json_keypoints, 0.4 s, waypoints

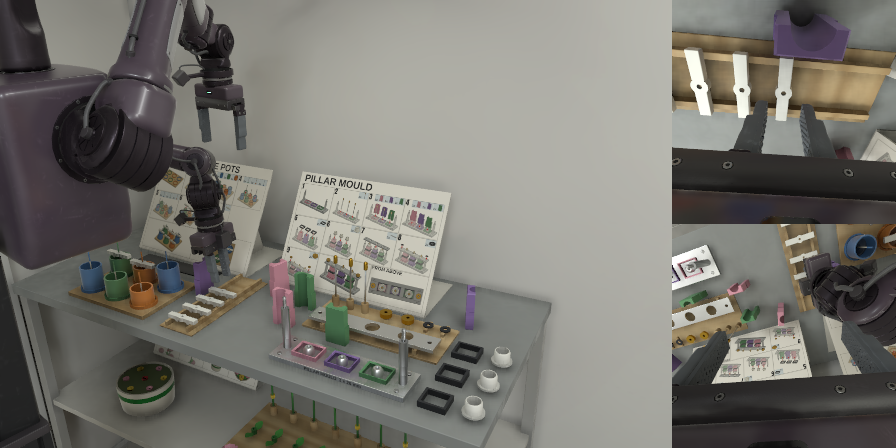R 472 85 421, 0 0 -100, 0 100 0, 110. L 476 154 71, 3 -12 -99, 98 20 0, 31. Base. Camera -325 -970 729, 69 63 -37, 67 -75 -3
{"right": {"points": [471.9, 85.3, 541.0, 471.7, 20.1, 421.1, 471.6, 150.1, 420.8]}, "left": {"points": [472.6, 168.7, 190.3, 500.9, 159.4, 71.2, 450.7, 149.2, 71.1]}, "base": [0.0, 0.0, 0.000]}

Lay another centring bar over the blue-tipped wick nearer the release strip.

{"right": {"points": [471.8, 85.7, 540.9, 471.6, 20.3, 421.2, 471.6, 150.3, 420.7]}, "left": {"points": [471.8, 168.8, 152.0, 500.0, 159.5, 32.9, 449.9, 149.3, 32.8]}, "base": [0.1, -0.1, 0.000]}
